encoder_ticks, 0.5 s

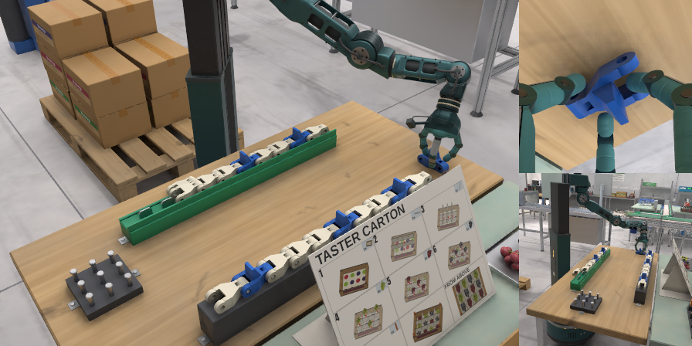R joints 19 53 38 -38 -94 -90, 575 -238 31, -2 4 -100, 36 93 3, 47, tips 0 -31 152, 28 16 152, -27 16 152. Torso joints 686. Base. Camera 262 -1548 921, -12 80 -59, 99 13 -4
2263,2654,2476,1610,981,1024,47,0,-31,152,28,16,152,-27,16,152,686,0,0,2048

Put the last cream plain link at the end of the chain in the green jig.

2263,2655,2474,1610,982,1025,35,0,-25,152,22,13,152,-21,13,152,686,0,0,2048
